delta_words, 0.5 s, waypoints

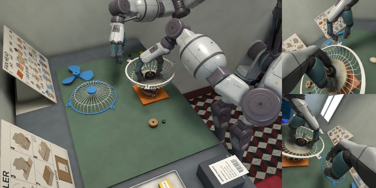R -122 685 1005, -2 98 -20, -18 -20 -96, 28, tips 21 34 153, 33 82 154, 9 83 154. L 28 711 911, 0 100 2, 96 -1 27, 58, tips 21 -18 153, 34 -97 155, 9 -97 155. Base. Camera 844, -1 68 73, 100 2 0

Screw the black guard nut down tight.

R up 1 away 1 tipaway 0 open 1t500500500i500500500m500500500 L left 1 tipnear 1 ccw 6 close 28t500495499i500510499m500509499 B500500500
